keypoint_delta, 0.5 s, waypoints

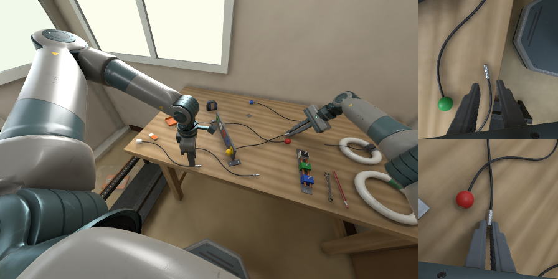R 443 532 553, -44 87 21, -24 -34 91, 8. L -73 502 355, 0 100 0, -1 0 -100, 30. Camera 555, 0 72 69, 100 0 0

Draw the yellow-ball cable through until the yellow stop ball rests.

R500500500499497507502502493 L500522499500500504499500495
